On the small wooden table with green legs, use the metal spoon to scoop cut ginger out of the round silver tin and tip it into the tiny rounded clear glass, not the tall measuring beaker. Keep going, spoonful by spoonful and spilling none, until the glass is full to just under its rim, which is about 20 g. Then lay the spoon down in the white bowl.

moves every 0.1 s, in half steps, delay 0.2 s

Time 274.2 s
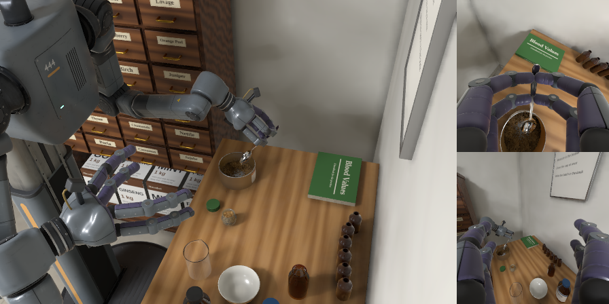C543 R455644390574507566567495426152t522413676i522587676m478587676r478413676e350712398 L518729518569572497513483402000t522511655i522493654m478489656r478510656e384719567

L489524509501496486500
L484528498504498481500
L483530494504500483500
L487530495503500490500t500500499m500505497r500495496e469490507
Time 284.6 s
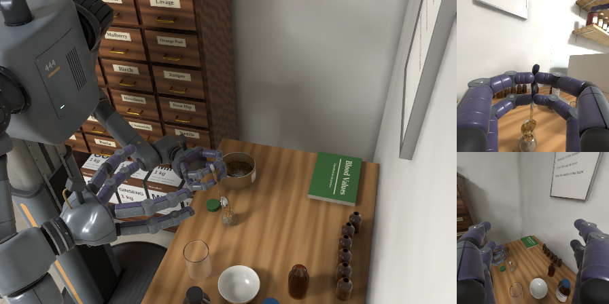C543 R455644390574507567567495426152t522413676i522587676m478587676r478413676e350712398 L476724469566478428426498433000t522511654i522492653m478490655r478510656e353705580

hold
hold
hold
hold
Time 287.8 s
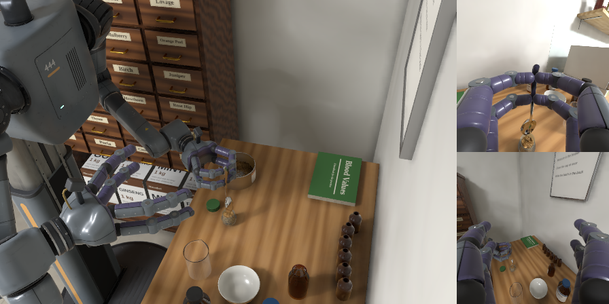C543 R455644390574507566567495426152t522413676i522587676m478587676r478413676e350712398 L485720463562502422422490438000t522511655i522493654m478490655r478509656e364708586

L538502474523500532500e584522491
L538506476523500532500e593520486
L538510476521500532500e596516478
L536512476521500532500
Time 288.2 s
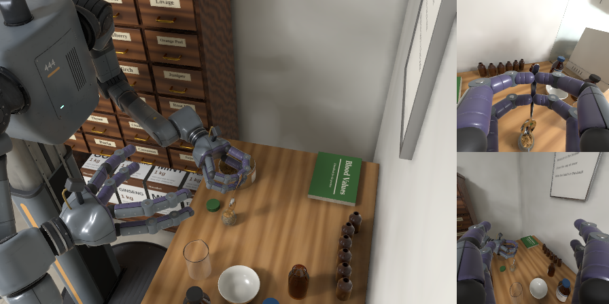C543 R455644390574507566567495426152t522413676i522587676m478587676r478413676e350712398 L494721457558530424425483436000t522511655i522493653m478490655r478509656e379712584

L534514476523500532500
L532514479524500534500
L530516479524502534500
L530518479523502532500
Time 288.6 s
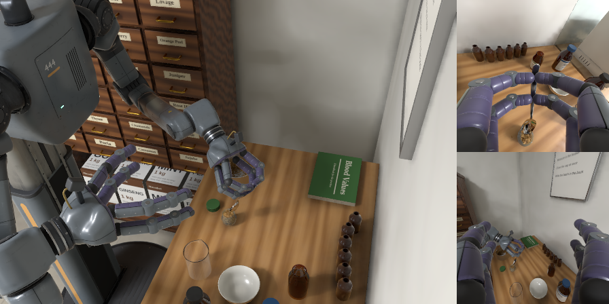C543 R455644390574507566567495426152t522413676i522587676m478587676r478413676e350712398 L501725452548554432431476432000t522511655i522493653m478490655r478509656e399716577

L528518477521504530500
L525518471521508528500
L522516460518520522500
L521510450516530514500
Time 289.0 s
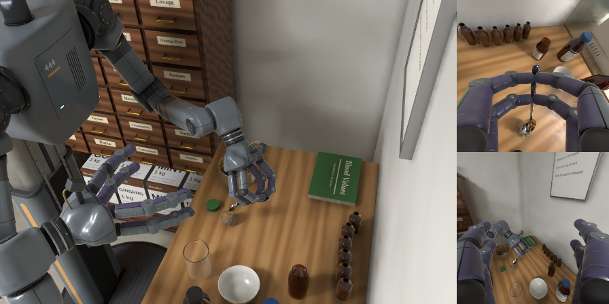C543 R455644390574507566567495426152t522413676i522587676m478587676r478413676e350712398 L507730447532574441435472429000t522511655i522493653m478490655r478509656e417715565

L517508446511534509500
L508506445509536507500
L505504449509536505500
L501502450508538503500t500499499m500504498r500496497
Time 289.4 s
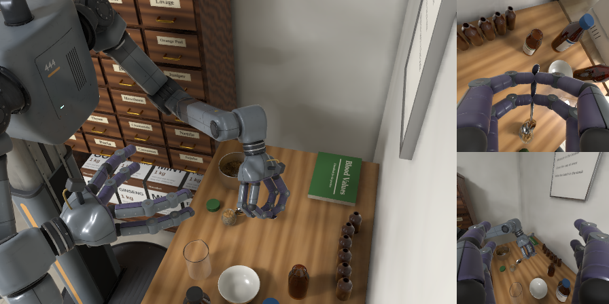C543 R456644390574507566567495426152t522413676i522587676m478587676r478413676e350712398 L510733436511583445423472442000t522511655i522493653m478490655r478509656e434710552

L497504452506538503500
L493504456506536501500
L492504461506536499500
L488502461506538499500
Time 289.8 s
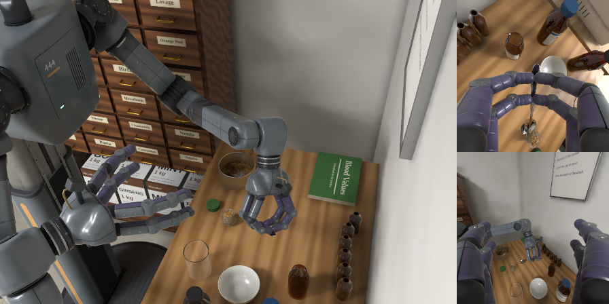C543 R455644390574507566567495426152t522413676i522587676m478587676r478413676e350712398 L510734426495586449412472462000t522511654i522493653m478490655r478509655e445702540

L484504465506538499500t500498500i500502500m500506498r500495498
L483504468506536499500
L479504472506536499500t500498502i500501502m500501502r500499502
L475504474506536497500t500496501i500501502m500502501r500498501
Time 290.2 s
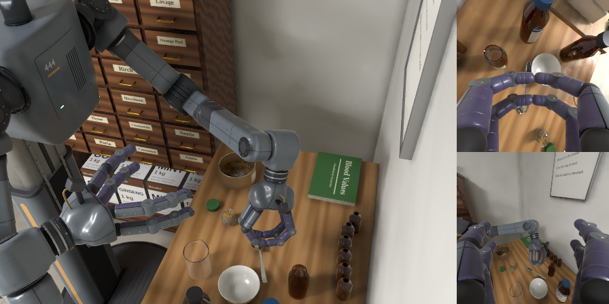C543 R455644390574507566567495426152t522413676i522587676m478587676r478413676e350712398 L506736417480589458404474491000t522510654i522493654m478492654r478507654e452694530

L474506479506536497500t500496501r500498501
L472506483508538497500t500499499i500502499m500503498r500497498
L472504485506534497500t500498498i500504497m500505497r500495497
L483502492504520498500i500504498m500505498r500495498
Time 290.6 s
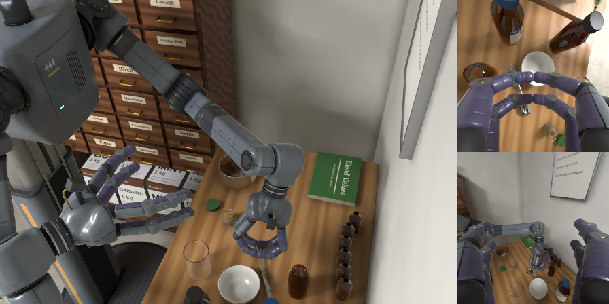C543 R455644390574507566567495426152t522413676i522587676m478587676r478413676e350712398 L500737412471591469405475517000t522508657i522492656m478492657r478508657e455687520

Lr500496498
Lt500498499
L500500502500500500500m500504498
Lr500497498
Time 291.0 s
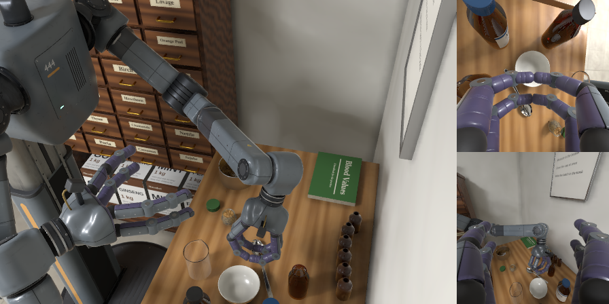C543 R455644390574507566567495426152t522413676i522587676m478587676r478413676e350712398 L497738410469592475407476528000t522509656i522493656m478492656r478507656e455684515

Lm500503498
hold
Lt500499499
Lr500497498
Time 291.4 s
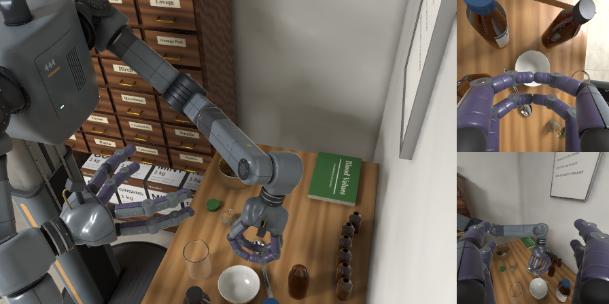C543 R455644390574507566567495426152t522413676i522587676m478587676r478413676e350712398 L497738410469592476407476528000t522509656i522493656m478492656r478508656e455684515

Li500502499
hold
Lm500502498
Lr500498498
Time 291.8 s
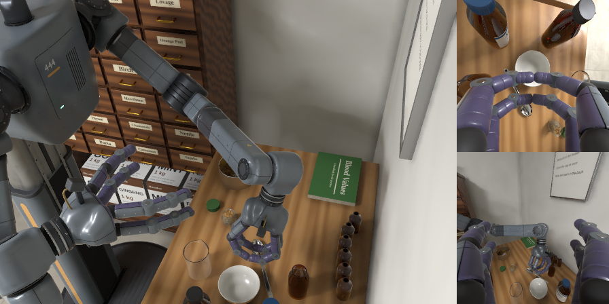C543 R455644390574507566567495426152t522413676i522587676m478587676r478413676e350712398 L497738410469592475407476528000t522509656i522493656m478492656r478508656e455684515

hold
hold
hold
hold
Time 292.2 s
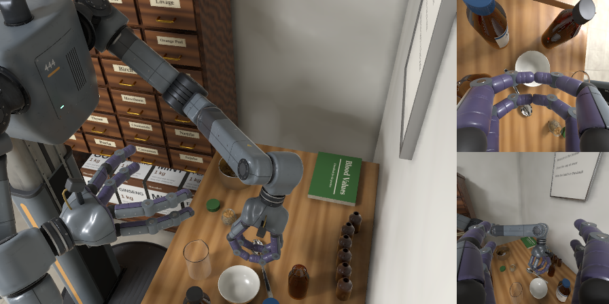C543 R455644390574507566567495426152t522413676i522587676m478587676r478413676e350712398 L497738410469592475407476528000t522509656i522493656m478492656r478508656e455684515

hold
hold
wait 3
L503500514t500500499i500501499m500501499r500499499
L507502529502496498500t500508501i500491501m500491501r500509501
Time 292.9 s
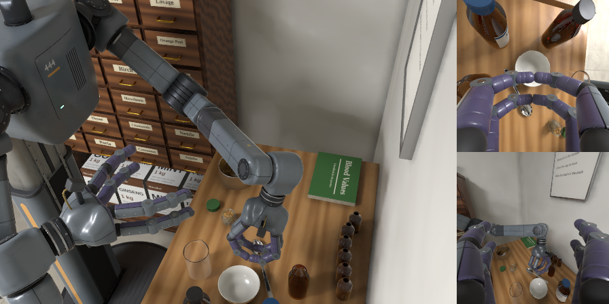C543 R455644390574507566567495426152t522413676i522587676m478587676r478413676e350712398 L497738410469592475407476528000t522509656i522493656m478492656r478508655e455684515

L510508541508490495500t500519502i500477503m500478503r500522503
L513514547511486491500t500525503i500471504m500472504r500528504
L513520549515480488500t500520502
L511524545519476486500t500510501i500488501
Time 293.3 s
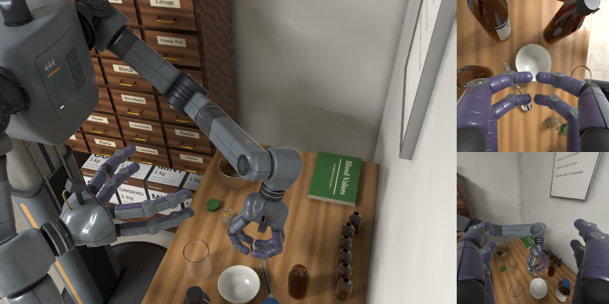C543 R455644390574507567567495426152t522413676i522587676m478587676r478413676e350712398 L498738414470592476406477526004t522513656i522490656m478488656r478511656e455686520

L508530537520474484500m500496500
L507536533520474484500r500501500
L507540529518476484500
L505544526519476486500m500501500
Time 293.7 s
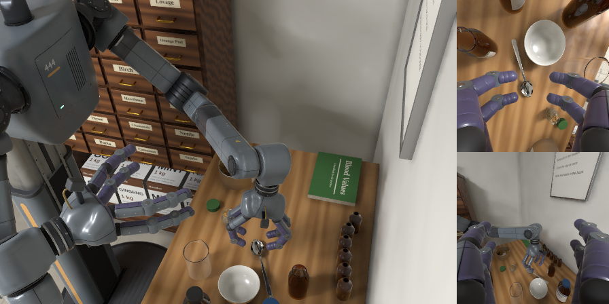C543 R455644390574507567567495426152t522413676i522587676m478587676r478413676e350712398 L502744426485598485401485505053t522536659i522464659m478463659r478536659e454691527

L504548520515480488500i500501500r500499500
L501550512511486491500
L501542506507492493500
L500530502504496496500
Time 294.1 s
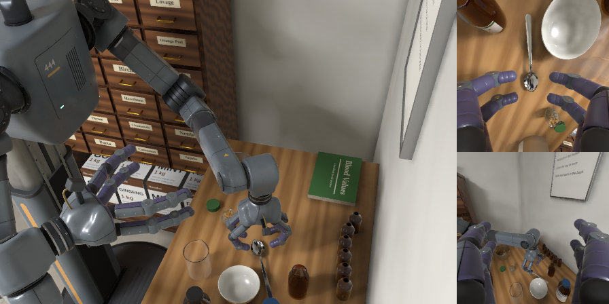C543 R455644390574507566567495426152t522413676i522587676m478587676r478413676e350712398 L503754432497600496401496486053t522536659i522464659m478464659r478536659e452694528

L500514502
hold
L500498500
hold
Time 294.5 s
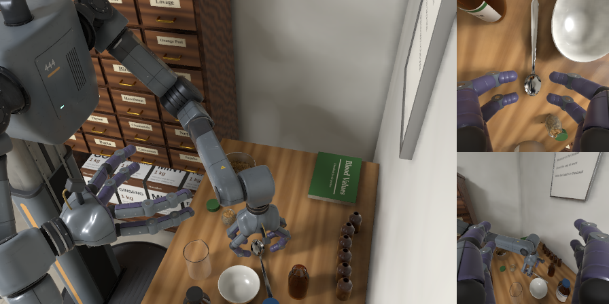C543 R455644390574507566567495426152t522413676i522587676m478587676r478413676e350712398 L504761433500600500402500482052t522536659i522465659m478464659r478536659e450695527

hold
L500510498
L500520500e502498500
L500528500500498500500
